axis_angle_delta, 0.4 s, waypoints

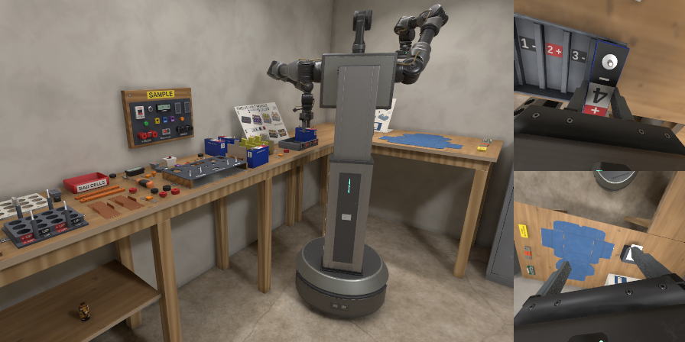R 536 -305 1332, 0 0 -100, 0 100 0, 110. L 393 282 947, 0 0 -100, 90 -43 0, 40. Base. Camera -1724 93 1321, 92 23 -30, 24 -97 0

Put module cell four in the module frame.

right position: -0.1 -0.2 0.0; rotation: 0.49 -0.87 -0.09 0.1
left position: -0.1 0.0 -0.5; rotation: -0.63 0.76 0.16 0.2; gripper: 3.0
base: 0.0 0.0 0.0
